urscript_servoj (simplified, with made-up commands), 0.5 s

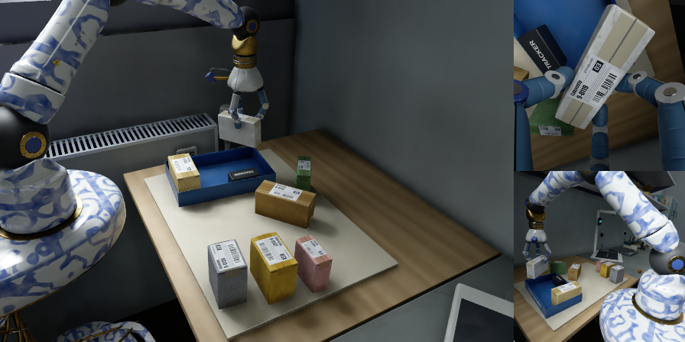R joints -22 41 -26 79 19 63 -28, 605 54 173, 2 0 -100, 93 36 2, 39, tips 0 -36 147, 19 12 145, -20 13 145. Torso joints 471. Base. Camera 6 -757 636, 53 66 -53, 79 -61 2
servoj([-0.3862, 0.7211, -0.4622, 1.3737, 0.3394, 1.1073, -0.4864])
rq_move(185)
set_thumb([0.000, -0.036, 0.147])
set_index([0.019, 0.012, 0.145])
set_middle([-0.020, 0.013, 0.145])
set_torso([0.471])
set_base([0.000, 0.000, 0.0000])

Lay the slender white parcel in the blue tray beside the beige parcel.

servoj([-0.4958, 0.5017, -0.3705, 1.7146, 0.2238, 0.9601, -0.9184])
rq_move(212)
set_thumb([0.000, -0.024, 0.143])
set_index([0.018, 0.004, 0.143])
set_middle([-0.018, 0.005, 0.143])
set_torso([0.470])
